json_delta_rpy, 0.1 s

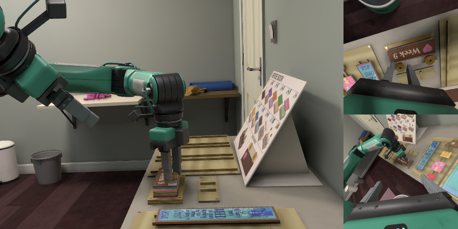R 557 -90 282, 14 78 -60, 78 -47 -42, 110. L 650 173 60, 1 0 -100, 27 96 1, 34. Camera 870 -590 354, -26 95 -18, 96 26 -6

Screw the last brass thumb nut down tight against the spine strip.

{"left": {"position": {"x": -0.2, "y": -0.3, "z": 0.3}, "rotation": {"roll": -0.2, "pitch": -0.1, "yaw": 12.7}}}
